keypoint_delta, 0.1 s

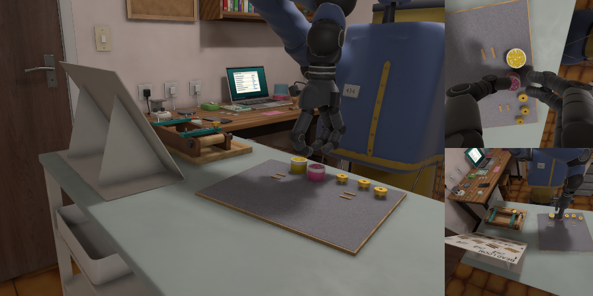R 221 255 800, -1 100 1, 80 0 60, 25, tips 0 -24 158, 15 22 160, -15 23 160. Base. Camera 319, 0 29 96, 100 0 0

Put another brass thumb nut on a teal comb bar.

R536508468505500487496500509t500500500i500500500m500500500 B500500500
